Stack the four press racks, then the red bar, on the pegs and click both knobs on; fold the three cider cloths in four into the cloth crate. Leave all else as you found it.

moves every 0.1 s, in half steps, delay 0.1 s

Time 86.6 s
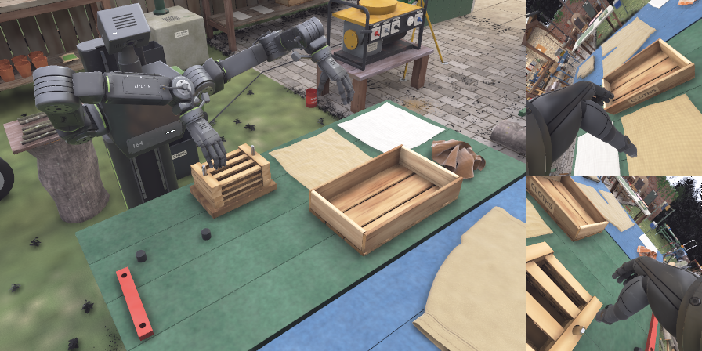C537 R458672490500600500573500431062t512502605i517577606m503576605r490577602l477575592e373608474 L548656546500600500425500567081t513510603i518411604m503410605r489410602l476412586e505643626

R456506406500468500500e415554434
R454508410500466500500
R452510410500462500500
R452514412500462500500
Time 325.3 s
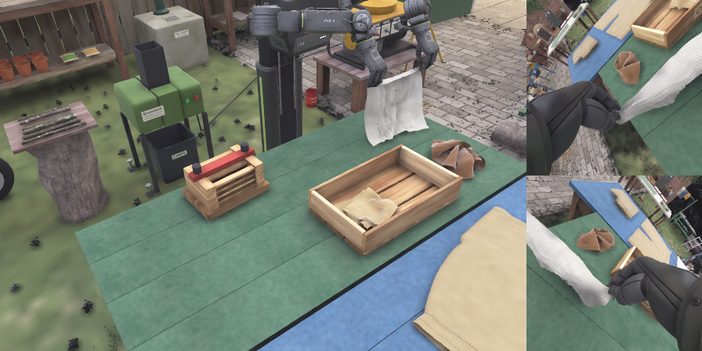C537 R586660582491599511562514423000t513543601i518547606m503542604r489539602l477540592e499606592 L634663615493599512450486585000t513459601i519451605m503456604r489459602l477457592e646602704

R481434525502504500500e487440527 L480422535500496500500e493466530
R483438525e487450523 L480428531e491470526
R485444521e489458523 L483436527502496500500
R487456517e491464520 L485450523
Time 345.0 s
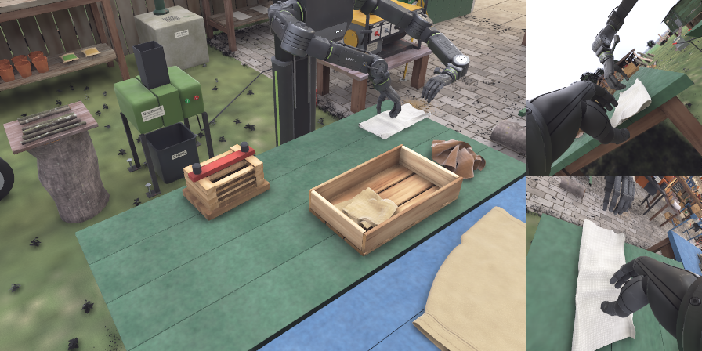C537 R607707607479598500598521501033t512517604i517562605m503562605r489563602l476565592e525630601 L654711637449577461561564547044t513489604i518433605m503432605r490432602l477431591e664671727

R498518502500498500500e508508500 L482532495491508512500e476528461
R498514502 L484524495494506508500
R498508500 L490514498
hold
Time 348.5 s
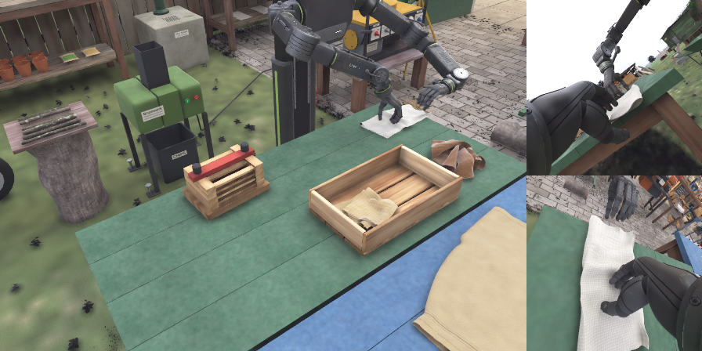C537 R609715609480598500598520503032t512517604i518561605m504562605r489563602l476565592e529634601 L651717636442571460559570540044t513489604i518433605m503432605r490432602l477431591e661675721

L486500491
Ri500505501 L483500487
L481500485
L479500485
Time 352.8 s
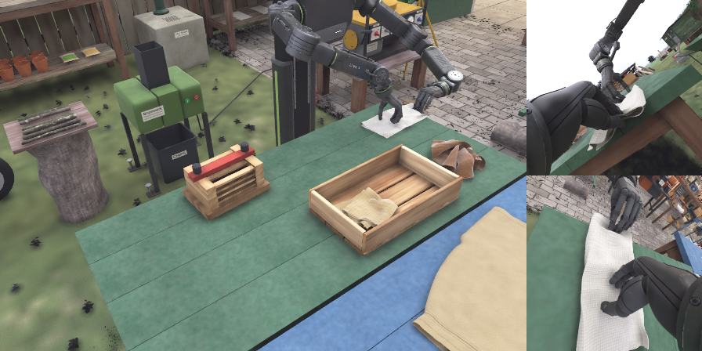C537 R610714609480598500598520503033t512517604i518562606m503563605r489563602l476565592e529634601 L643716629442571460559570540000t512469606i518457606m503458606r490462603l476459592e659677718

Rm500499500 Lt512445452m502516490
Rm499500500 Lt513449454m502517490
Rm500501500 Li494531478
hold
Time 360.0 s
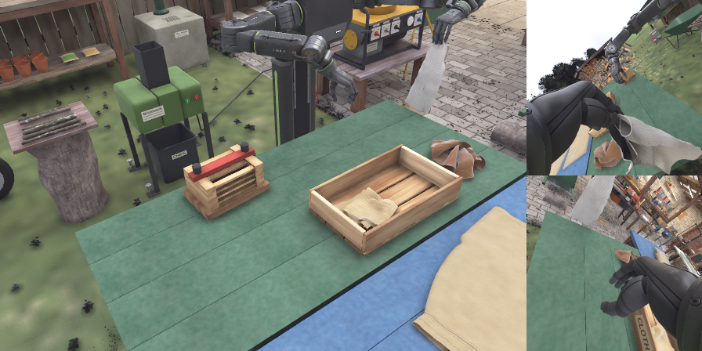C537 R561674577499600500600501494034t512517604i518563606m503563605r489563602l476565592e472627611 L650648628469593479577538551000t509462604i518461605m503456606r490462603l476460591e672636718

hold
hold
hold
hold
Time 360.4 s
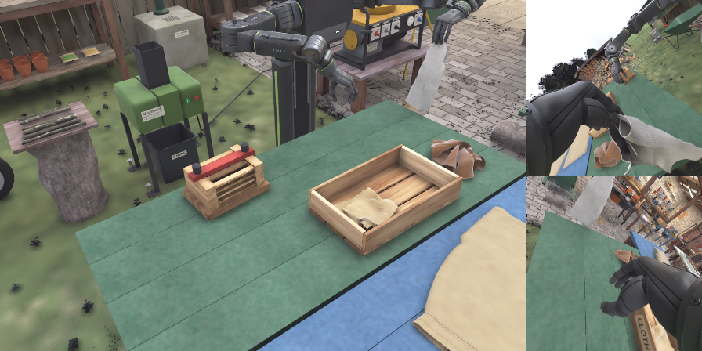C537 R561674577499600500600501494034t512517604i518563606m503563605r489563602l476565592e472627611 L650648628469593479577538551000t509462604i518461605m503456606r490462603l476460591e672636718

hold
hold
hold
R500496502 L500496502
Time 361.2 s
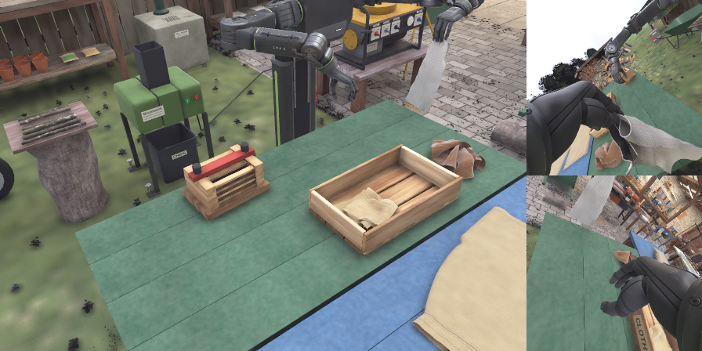C537 R561670577499600500600501494034t512517604i518563606m503563605r489563602l476565592e472623611 L650644628469593479577538551000t509462604i518461605m503456606r490462603l476460591e672632718

R500436504e504442498 L500438504e498442494
R500442502e504446498 L500444502e498446494
R500458502e504454498 L500458502e498456494
Re502472498 L500476502e498474496
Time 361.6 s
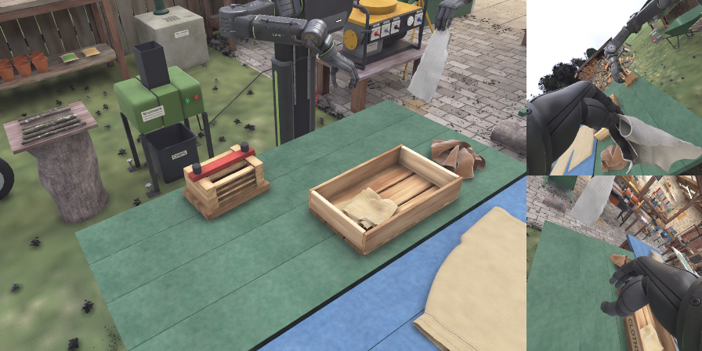C537 R561660577500600500600500494034t512517604i518563606m503563605r489563602l476565592e472613611 L650634628469593479577537551000t509462604i518461605m503456606r490462603l476460591e672622718

Le500488496
Re502496498 Le498498496
hold
hold
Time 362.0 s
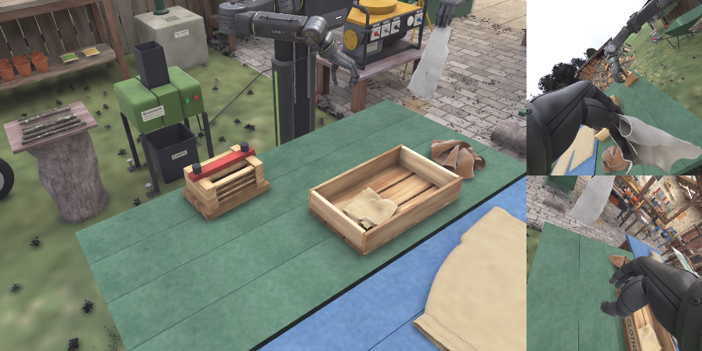C537 R561659577500600500600500494034t512517604i518563606m503563605r489563602l476565592e472612611 L650633628469593479577537551000t509462604i518461605m503456606r490462603l476460591e672621718

hold
hold
hold
B500498500
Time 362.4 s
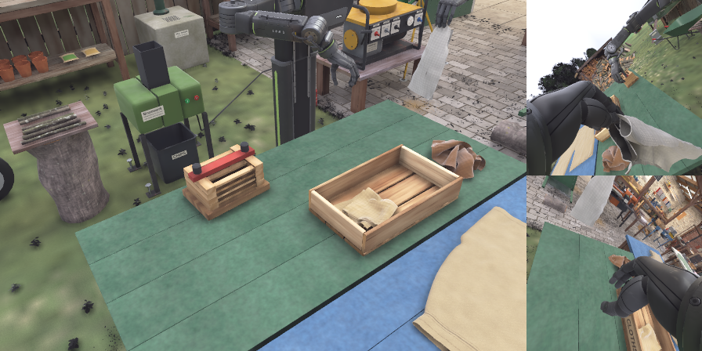C537 R561659577500600500600500494034t512517604i518563606m503563605r489563602l476565592e472612611 L650633628469593479577537551000t509462604i518461605m503456606r490462603l476460591e672621718

B501492500
B502482500
B503470500
Li494529479 B504460500
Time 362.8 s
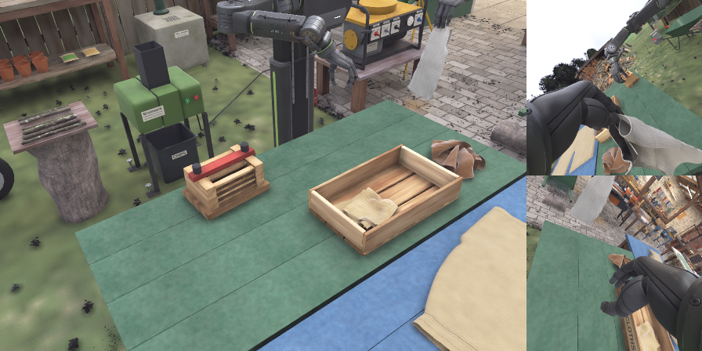C537 R557658573499600499600501494034t512517604i518563606m503563605r489563602l476565592e467612607 L646633624469593479577538551000t509462604i518461605m503456606r490462603l476460591e666621713

B505451500
B506445500
B506441500
B507439500
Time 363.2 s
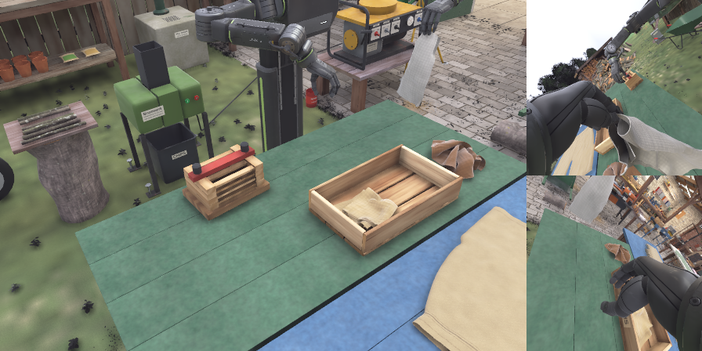C537 R538659556499600500600501494034t512517604i518563606m503563605r489563602l476565592e450612591 L627633608469593479577537551000t509462604i518461605m503456606r490462603l476460591e649621697

B507438500
B506440500
B505444500
B505450500
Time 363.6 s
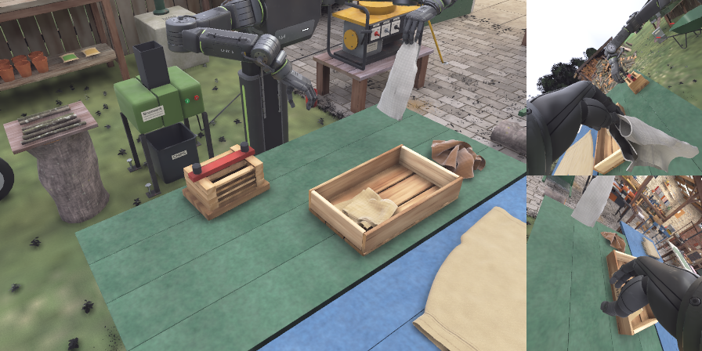C537 R519659539500600500600500494034t512517604i518563606m503563605r489563602l476565592e430612574 L608633590469593479577537552000t509462604i518461605m503456606r490462603l476460591e630621680

B505457500
B504467500
B503477500
B501488500
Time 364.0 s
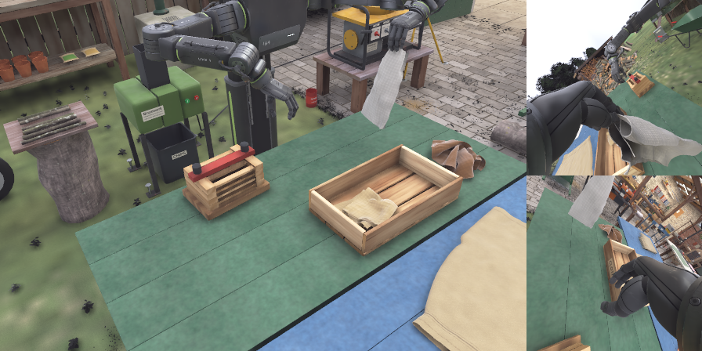C537 R507659528500600500600500494034t512517604i518563606m503563605r489563602l476565592e419611563 L596633580470593479577537552000t509462604i518461605m503456606r490462603l476460591e619621670

B503497500
B509501500
B519500500
B528498501
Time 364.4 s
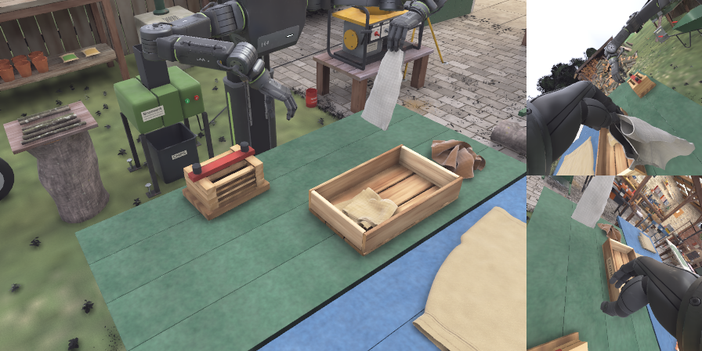C537 R509658527500600499600500494034t512517604i518563606m503563605r489563602l476565592e421611560 L599633578469593479577537551000t509462604i518461605m503456606r490462603l476460591e620621666

B536497501
B543497500
B548497500
L500498506 B551497500
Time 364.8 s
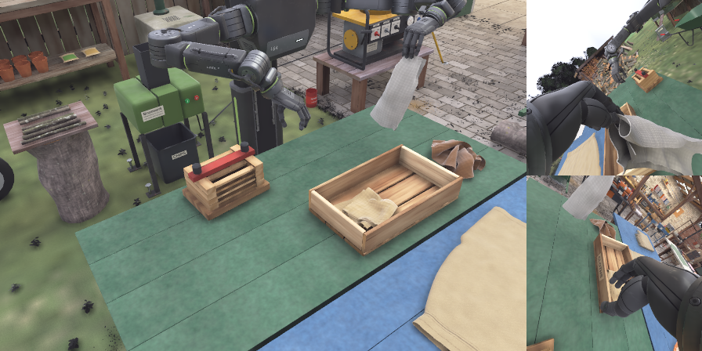C537 R519659510500600500600500494034t512517604i518563606m503563605r489563602l476565592e431611544 L608633561469593479577537552000t509462604i518461605m503456606r490462603l476460591e630621651

B553497500
B553497500
B551497500
B547497500
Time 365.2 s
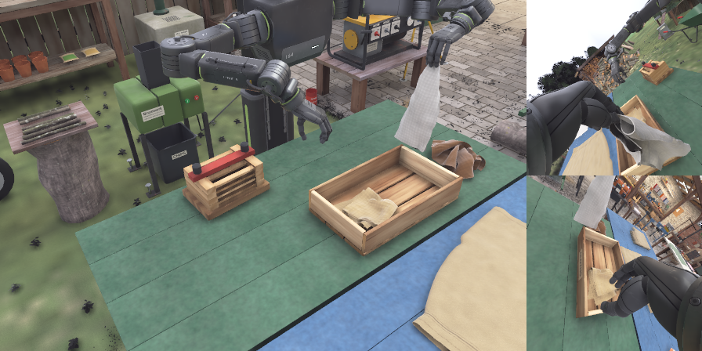C537 R532659491499600500600501494034t512517604i518563606m503563605r489563602l476565592e443611525 L621634542469593479577537552000t509462604i518461605m503456606r490462603l476460591e642621632

B542498500
B536498501
B528498501
B519499500
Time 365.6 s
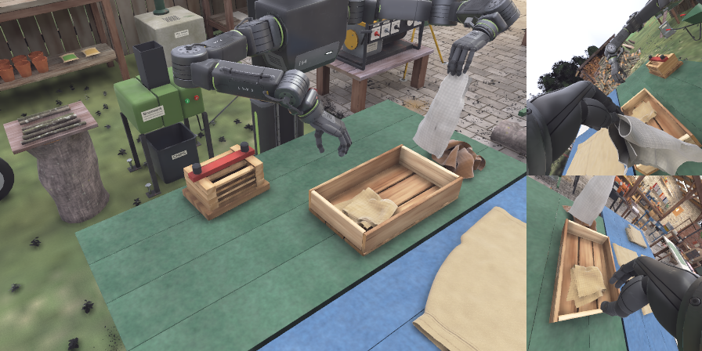C537 R541659477499600500600501494034t512517604i518563606m503563605r489563602l476565592e451612512 L630634529469593479577537552000t509462604i518461605m503456606r490462603l476460591e651621619

B510500500
hold
hold
hold
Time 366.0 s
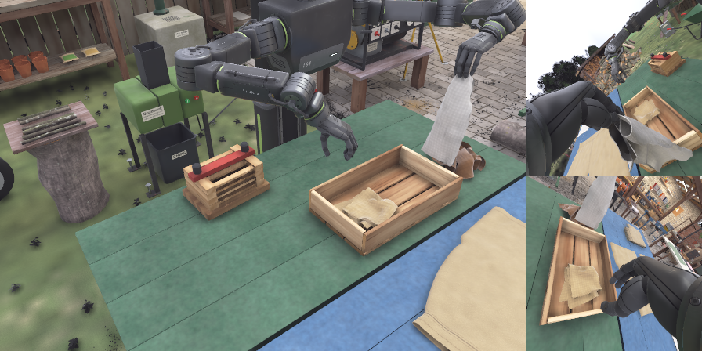C537 R542659476500600500600500494034t512517604i518563606m503563605r489563602l476565592e453612510 L631633528469593479577537552000t509462604i518461605m503456606r490462603l476460591e652621617

hold
R502500498
hold
hold
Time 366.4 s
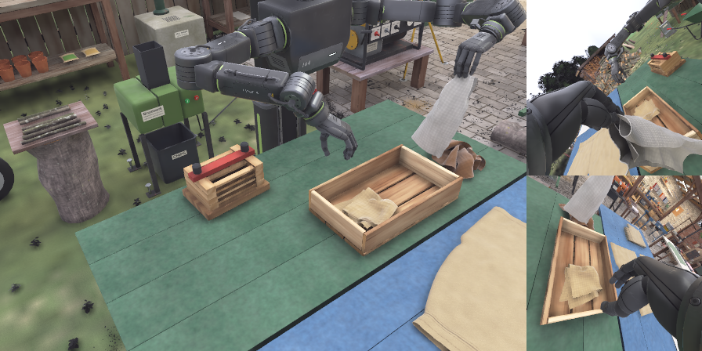C537 R542659475499600500600501494034t512517604i518563606m503563605r489563602l476565592e453611510 L631634527469593479577537552000t509462604i518461605m503456606r490462603l476460591e652621617

hold
hold
hold
hold
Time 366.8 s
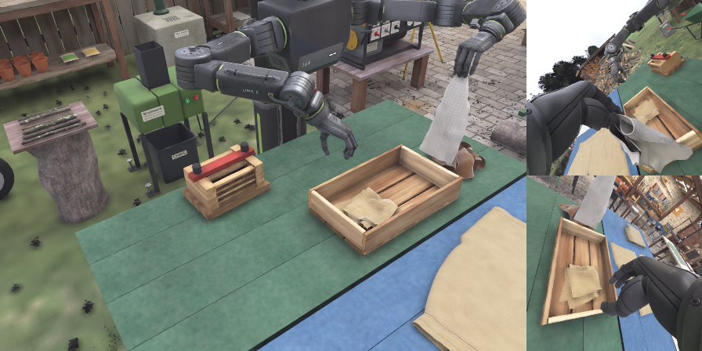C537 R542659476500600500600500494034t512517604i518563606m503563605r489563602l476565592e453611510 L631633527469593479577537552000t509462604i518461605m503456606r490462603l476460591e652621617

hold
hold
hold
hold
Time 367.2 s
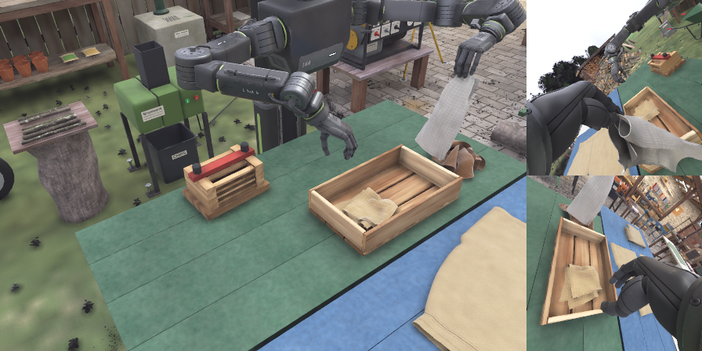C537 R542659476499600500600501494034t512517604i518563606m503563605r489563602l476565592e453611510 L631633527469593479577537552000t509462604i518461605m503456606r490462603l476460591e652621617

hold
hold
hold
hold
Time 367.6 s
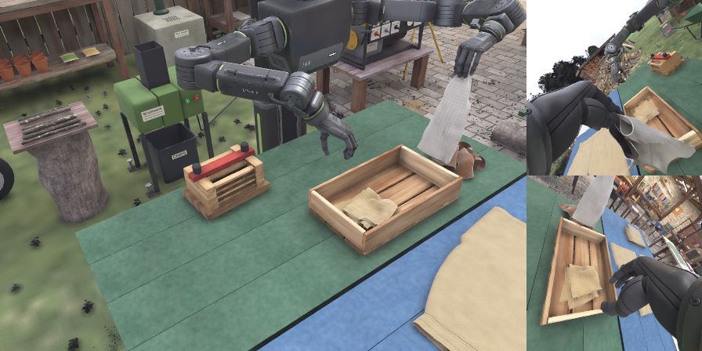C537 R542659476499600500600500494034t512517604i518563606m503563605r489563602l476565592e453611510 L631633527469593479577537552000t509462604i518461605m503456606r490462603l476460591e652621617

hold
hold
hold
hold
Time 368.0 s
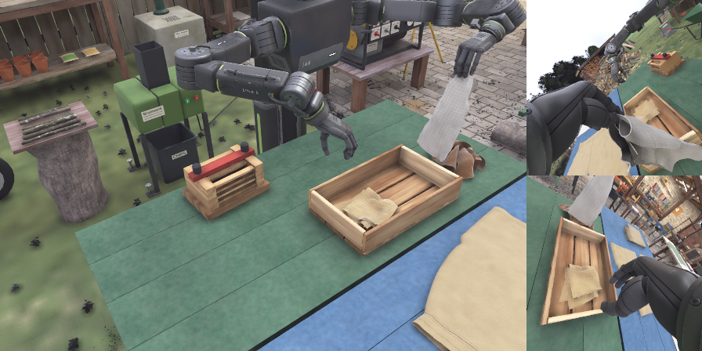C537 R542659476499600500600500494034t512517604i518563606m503563605r489563602l476565592e453611510 L631633527469593479577537552000t509462604i518461605m503456606r490462603l476460591e652621617

hold
hold
hold
hold
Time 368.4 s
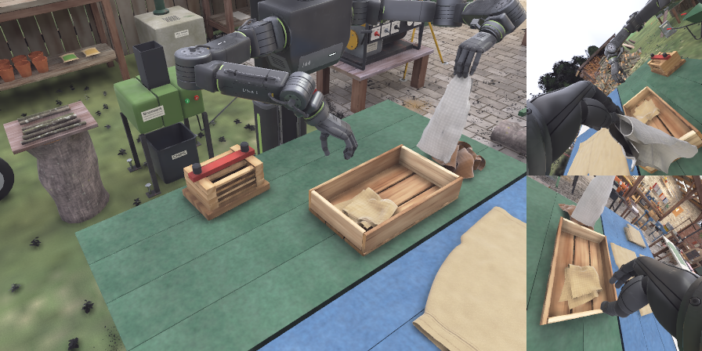C537 R542659476499600500600501494034t512517604i518563606m503563605r489563602l476565592e453611510 L631633527469593479577537552000t509462604i518461605m503456606r490462603l476460591e652621617

hold
hold
hold
hold
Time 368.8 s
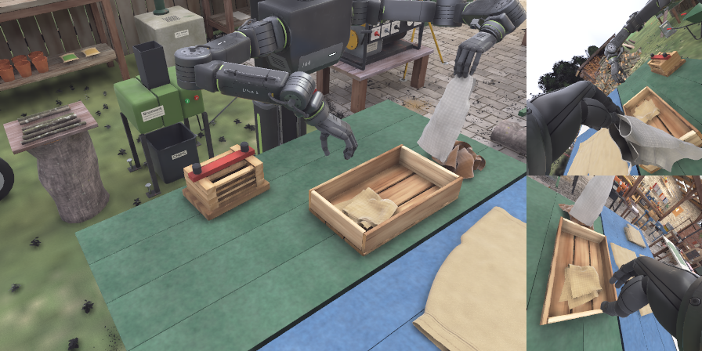C537 R542659476499600500600500494034t512517604i518563606m503563605r489563602l476565592e453611510 L631633527469593479577537552000t509462604i518461605m503456606r490462603l476460591e652621617

hold
hold
hold
hold
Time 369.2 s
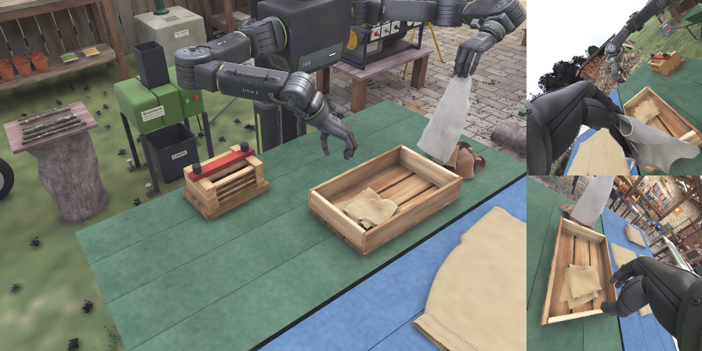C537 R542659476499600500600500494034t512517604i518563606m503563605r489563602l476565592e453611510 L631633527469593479577537552000t509462604i518461605m503456606r490462603l476460591e652621617

hold
hold
hold
hold
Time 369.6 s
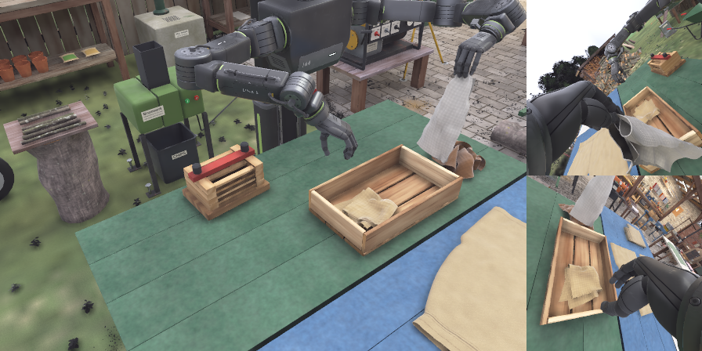C537 R542659476499600500600500494034t512517604i518563606m503563605r489563602l476565592e453611510 L631633527469593479577537552000t509462604i518461605m503456606r490462603l476460591e652621617

hold
Li494529479
hold
hold
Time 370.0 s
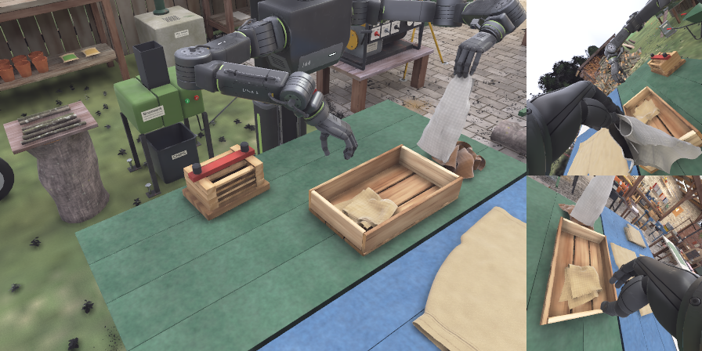C537 R542659476499600500600500494034t512517604i518563606m503563605r489563602l476565592e453611510 L631633527469593479577537552000t509462604i518461605m503456606r490462603l476460591e652621617

hold
hold
hold
hold
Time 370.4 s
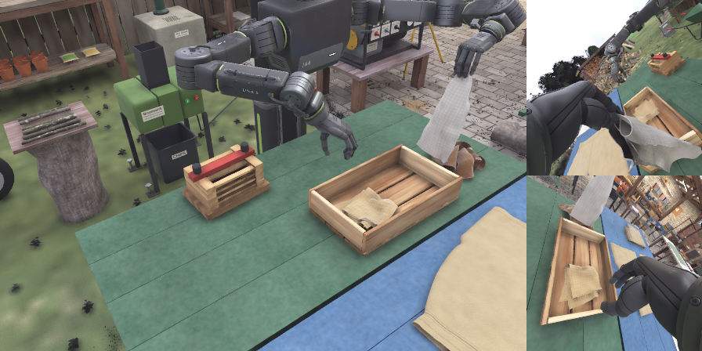C537 R542659476499600500600500494034t512517604i518563606m503563605r489563602l476565592e453611510 L631633527469593479577537552000t509462604i518461605m503456606r490462603l476460591e652621617

hold
hold
R498498502 L502514502502500498500
R494500500 L504530502504500494500
R490500498500498500500 L504550500506500490500
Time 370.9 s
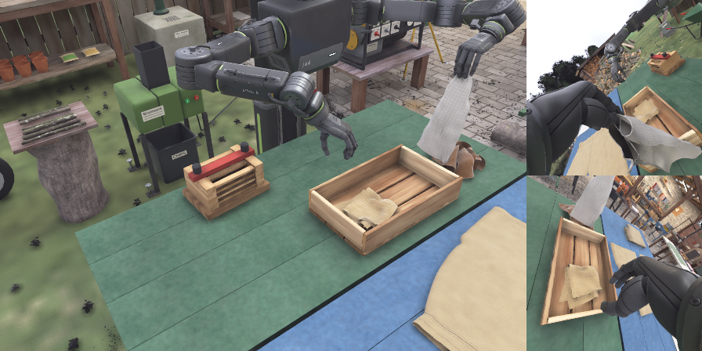C537 R541659475500600500600500494034t512517604i518563606m503563605r489563602l476565592e453612510 L631635527470593480578536552000t509462604i518461605m503456606r490462603l476460591e652621617

R488502495 L504560500507500488500
R486502495500496500500 L502560500509500488500
R486502495 L500552498509500488500
R486500495500496500500 L488542493509500488500
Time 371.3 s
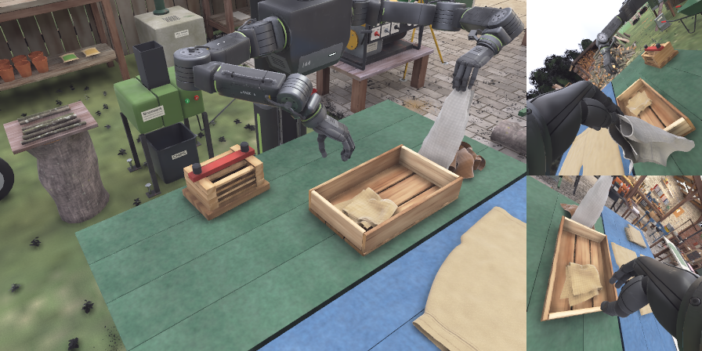C537 R539659474499600500600501496034t512517604i518563606m503563605r489563602l476565592e452612510 L632646527477596485580528554000t509462604i518461605m503456606r490462603l476460591e652624616

R486500495 L477534485507500488500
R486500495 L459528474507500488500e490494465
R486502495500498500500 L446522465507500488500e486492459
R486502493500496500500 L438520461507500488500e482492451
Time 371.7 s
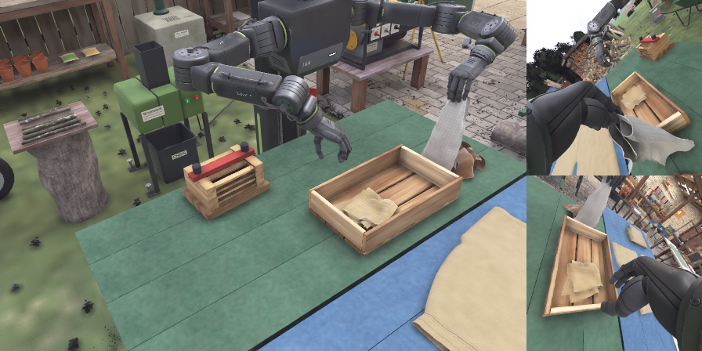C537 R537660473500600500600500498034t512517604i518563606m503563605r489563602l476565592e451613511 L626651523483598489581520555000t509462604i518461605m503456606r490462603l476460591e650624611

R486502493 L436522459506500490500e479496447
R486500495500496500500 L440522461504500490500e478496451
R486500495 L444524463504500492500
R486502495 L447526467504500492500
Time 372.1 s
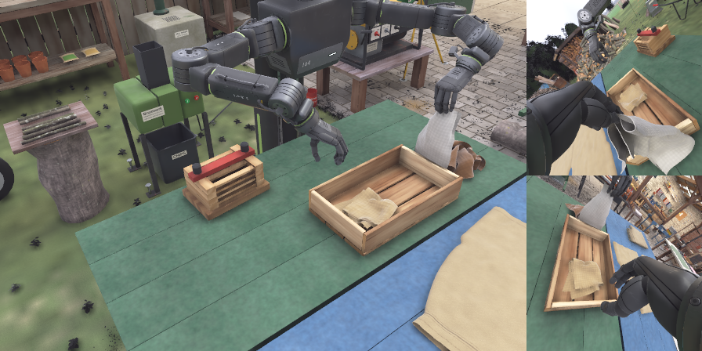C537 R535660471500600500600500500034t512517604i518563606m503563605r489563602l476565592e450613511 L616656516489599493583513555000t509462604i518461605m503456606r490462603l476460591e647623603

R488502495500498500500 L447526467504500492500
R488502497500496500500 L449528468504500492500
R488500497 L449528470504500492500
R488500495500496500500 L455526472504498494500
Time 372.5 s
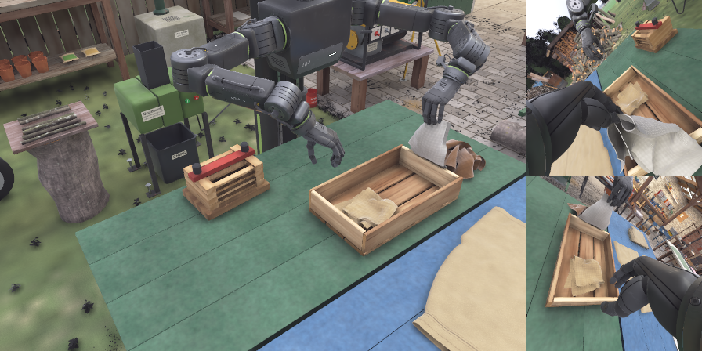C537 R532661470500600500600500502034t512517604i518563606m503563605r489563602l476565592e450614512 L607661509494600496583507555000t509462604i518461605m503456606r490462603l476460591e642624595

R490500498 L461522476502500494500
R492498498 L471518483502500496500
R494498500 L479512489500500496500e485494479
L486506495e491496488
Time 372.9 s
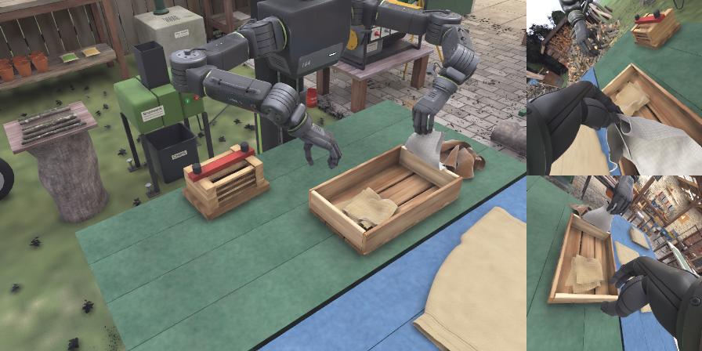C537 R531661469500600500600500503034t512517604i518563606m503563605r489563602l476565592e449614512 L601664505497600498583504555000t509462604i518461605m503455606r490462603l476460591e638624590

Le496496496
hold
hold
hold
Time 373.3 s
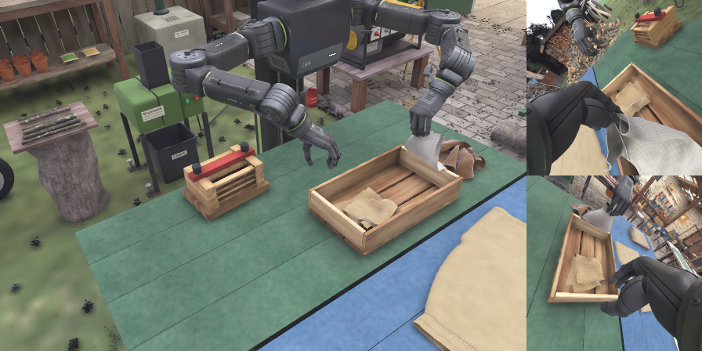C537 R531661469500600500600500503034t512517604i518563606m503563605r489563602l476565592e449614512 L601665505497600498583504556000t509462604i518461605m503455606r490462603l476460591e638623590

hold
hold
hold
L502498504
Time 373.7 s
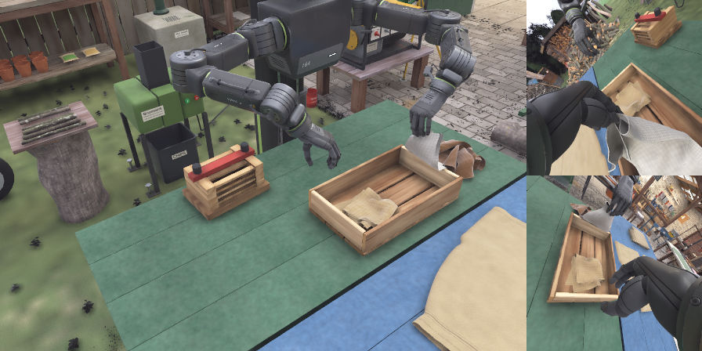C537 R531661469500600500600500503034t512517604i518563606m503563605r489563602l476565592e449614512 L601665505497600498583504556000t509462604i518461605m503455606r490462603l476460591e638623590

hold
L502498504
hold
hold
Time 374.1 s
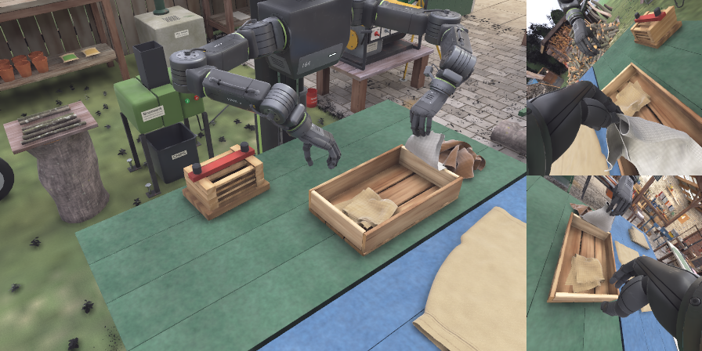C537 R531661469500600500600500503034t512517604i518563606m503563605r489563602l476565592e449614512 L601665505497600498583504556000t509462604i518461605m503455606r490462603l476460591e638623590

hold
hold
hold
L492504500502500500500
L480508493502500498500
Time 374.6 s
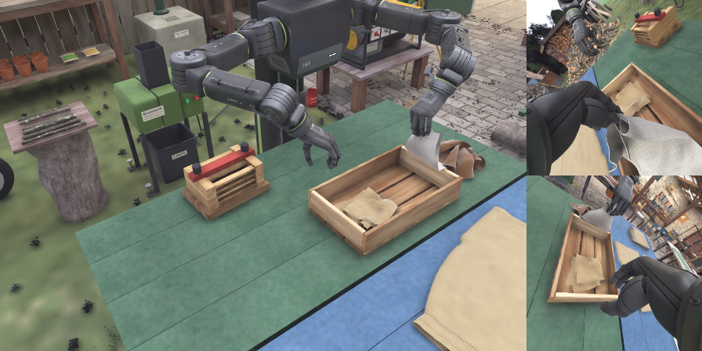C537 R531661469500600500600500503034t512517604i518563606m503563605r489563602l476565592e449614512 L601665505497600498583504556000t509462604i518461605m503455606r490462603l476460591e638623590

L467516486502500496500
L459520480502500496500
L455524478502500496500
L455524480502500496500
